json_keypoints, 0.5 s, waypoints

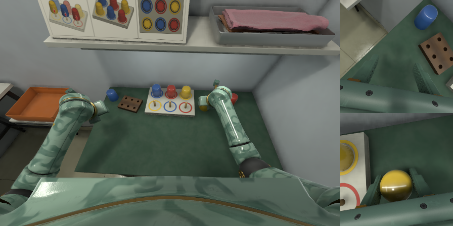R 548 -204 29, 50 1 -87, 4 -100 1, 53. L 418 331 119, 44 24 -87, 49 -87 1, 70. Base. Head 0 58. Camera 120 0 605, 53 0 -85, 0 -100 0
{"right": {"points": [487.5, -205.5, 132.9, 546.3, -167.7, 28.8, 549.1, -240.6, 29.4]}, "left": {"points": [365.5, 302.4, 222.7, 440.4, 292.1, 119.2, 396.1, 370.8, 118.6]}, "base": [0.0, 0.0, 0.000], "head": [0.001, 1.012]}

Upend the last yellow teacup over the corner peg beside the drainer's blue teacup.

{"right": {"points": [487.4, -206.4, 142.2, 546.2, -170.2, 38.3, 549.8, -238.1, 38.9]}, "left": {"points": [366.7, 302.3, 222.4, 441.2, 292.0, 118.5, 396.9, 370.7, 118.3]}, "base": [0.1, 0.0, 0.001]}
